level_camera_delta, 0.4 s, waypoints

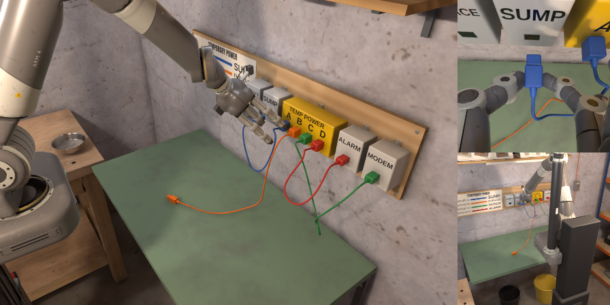R 75 522 951, 53 77 36, 56 0 -83, 17, tips 0 -22 175, 30 101 174, 0 18 178, -30 98 175. Camera 887, 0 57 83, 100 1 0

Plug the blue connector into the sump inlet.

R502498503500500499485t500531485i500500500m500454472r500500500
